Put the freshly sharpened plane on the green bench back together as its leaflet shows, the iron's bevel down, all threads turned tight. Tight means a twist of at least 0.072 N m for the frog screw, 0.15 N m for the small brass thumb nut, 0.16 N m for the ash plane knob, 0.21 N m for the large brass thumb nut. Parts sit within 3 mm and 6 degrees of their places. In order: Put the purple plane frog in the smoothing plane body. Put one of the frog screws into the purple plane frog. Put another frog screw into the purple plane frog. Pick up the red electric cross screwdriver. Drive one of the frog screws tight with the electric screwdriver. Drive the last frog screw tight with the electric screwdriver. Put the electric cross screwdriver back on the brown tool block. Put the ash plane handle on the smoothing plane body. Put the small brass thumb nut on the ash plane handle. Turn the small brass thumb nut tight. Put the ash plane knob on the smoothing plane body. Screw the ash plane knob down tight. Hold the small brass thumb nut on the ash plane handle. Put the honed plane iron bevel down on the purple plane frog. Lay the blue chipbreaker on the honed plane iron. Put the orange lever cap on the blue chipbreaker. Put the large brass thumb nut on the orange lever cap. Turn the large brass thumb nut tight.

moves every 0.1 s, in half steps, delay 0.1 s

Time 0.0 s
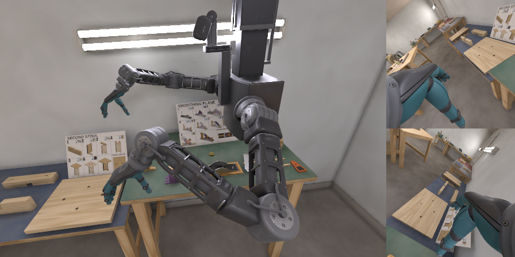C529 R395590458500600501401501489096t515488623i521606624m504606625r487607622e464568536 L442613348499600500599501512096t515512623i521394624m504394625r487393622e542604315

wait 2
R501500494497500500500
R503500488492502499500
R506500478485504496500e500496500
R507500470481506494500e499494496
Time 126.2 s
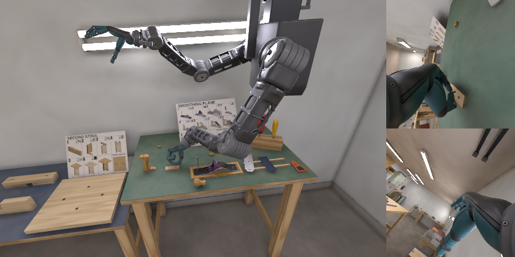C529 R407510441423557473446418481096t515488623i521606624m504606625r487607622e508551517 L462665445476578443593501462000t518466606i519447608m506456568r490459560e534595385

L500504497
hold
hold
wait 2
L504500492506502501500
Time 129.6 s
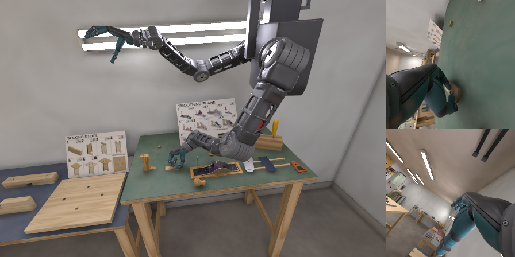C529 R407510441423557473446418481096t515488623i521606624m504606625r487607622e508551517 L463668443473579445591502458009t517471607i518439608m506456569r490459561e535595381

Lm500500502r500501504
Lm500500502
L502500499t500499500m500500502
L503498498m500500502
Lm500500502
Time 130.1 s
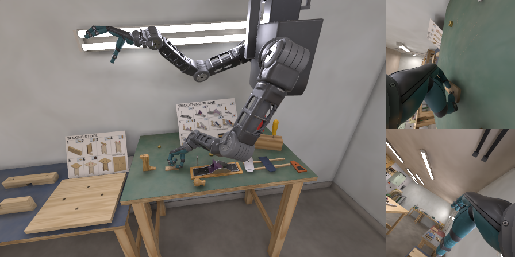C529 R407510441422557473446418481096t515488623i521606624m504606625r487607622e508551517 L463668443473579445591502458008t517469606i518437608m506456572r490460565e535595381

L500498497511500494500r500500501
L499498496531500484500
L497498492546500478500e503484438
L495498494553500477500e502480433
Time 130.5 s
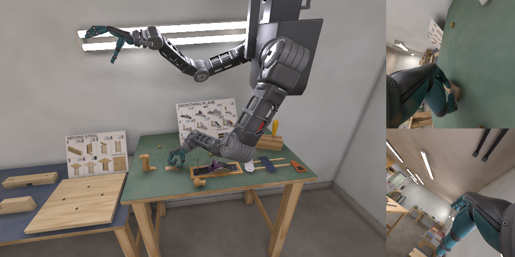C529 R407510441423557473446418481096t515488623i521606624m504606625r487607622e508551517 L464668443476585453591502458007t517469606i518437608m506457574r490460566e536595377

L495498496555500476500
L496498495556502475500
L495500494556502475500
L495502494555500476500
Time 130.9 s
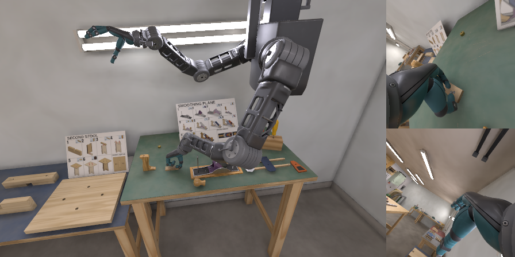C529 R407510441423557473446418481096t515488623i521606624m504606625r487607622e508551517 L464669443492599487591502458007t517469606i518437608m506457574r490460566e537591365

L494502495552500476500
L495502494549500478500
L495502494540500483500
L498502497524500489500
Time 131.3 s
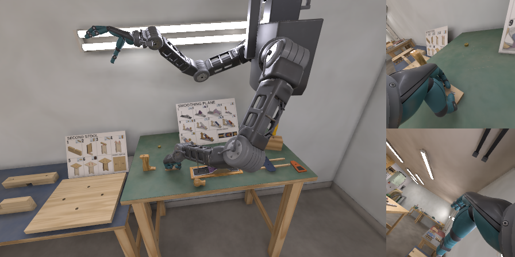C529 R407510441422557473446418481096t515488623i521606624m504606625r487607622e508551517 L463669443508597523591502458007t517469606i518437608m506457574r490460566e535586357

L497502500514500495500
hold
hold
hold
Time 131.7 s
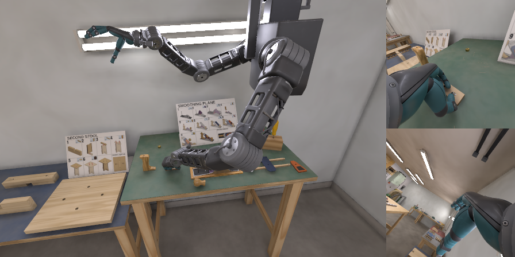C529 R407510441422557473446418481096t515488623i521606624m504606625r487607622e508551517 L463670443513593534591503458007t517469606i518437608m506457574r490460566e532583356

hold
hold
L502500503t500495500i500505500
L504502505
Li501505500
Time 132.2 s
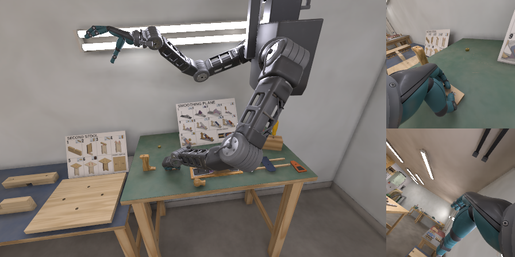C529 R407510441423557473446418481096t515488623i521606624m504606625r487607622e508551517 L463670444513593534591503458003t517466606i518439608m506457574r490460566e532583356

Li501506500
Li501506500
Lt500504500i500506499
Lt500501499i500502498r500500499
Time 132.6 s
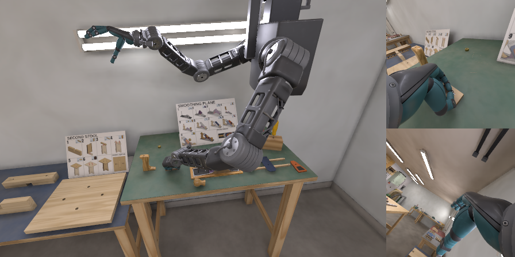C529 R407510441422557473446418481096t515488623i521606624m504606625r487607622e508551517 L463670444513593534591503458000t517464607i519445609m506457574r490460566e533584356

Lt501499499m500500498r500500498
Lt501497499i501501499m500500497r500500497
Lm500500497r500500497
Lm500500497
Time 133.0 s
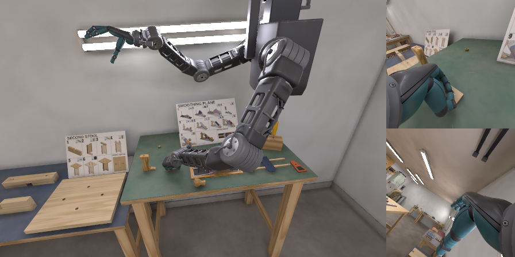C529 R407510441422557473446418481096t515488623i521606624m504606625r487607622e508551517 L464670444513593534591502458000t518465606i519446607m506456572r490460564e533583356

Li500502499r500499498
Lm500500498
hold
hold
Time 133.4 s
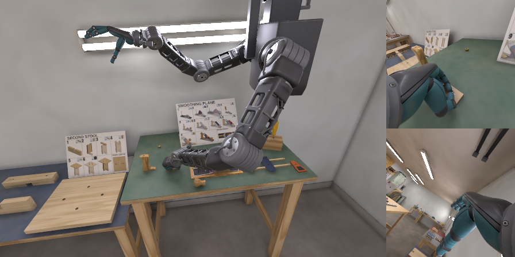C529 R407510441422557473446418481096t515488623i521606624m504606625r487607622e508551517 L464670444513593534591502458000t518465606i519446607m506456569r490459561e533583356

L500498500
L500494497
L499492496
L499490496
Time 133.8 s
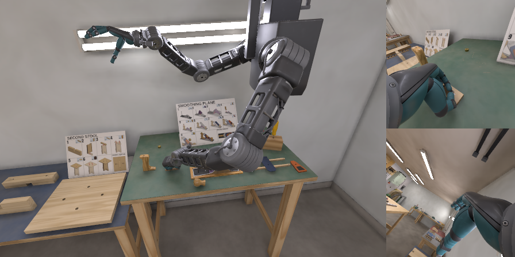C529 R407510441423557473446418481096t515488623i521606624m504606625r487607622e508551517 L464669444513593534591502458000t518465606i519446607m506456568r490459561e533583356

L499486498
L498482501
L500488500
hold
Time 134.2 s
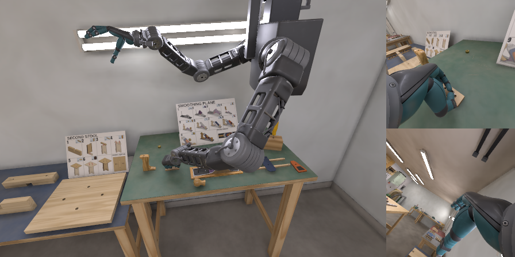C529 R407510441423557473446418481096t515488623i521606624m504606625r487607622e508551517 L463666443513593534591503458000t518465606i519446607m506456568r490459561e533582354

L500500500
hold
hold
L500458500
L501416502e498472464
